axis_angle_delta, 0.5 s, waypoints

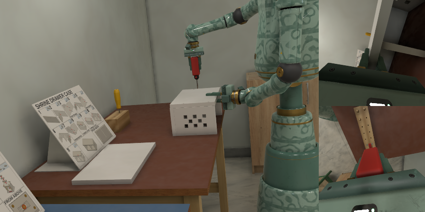R 442 -507 1030, -1 0 -100, 100 -7 -1, 42. L 362 -52 939, 94 -34 0, 0 0 -100, 17. Base. Camera 298 1729 1297, 17 -96 -21, -98 -15 -11

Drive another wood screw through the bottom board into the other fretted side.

right position: 0.0 -0.2 -1.2; rotation: -0.64 -0.68 0.37 0.7; gripper: 3.2
left position: 0.1 -0.1 -0.2; rotation: 0.23 0.97 -0.07 1.0; gripper: 0.0
base: 0.0 0.0 0.0
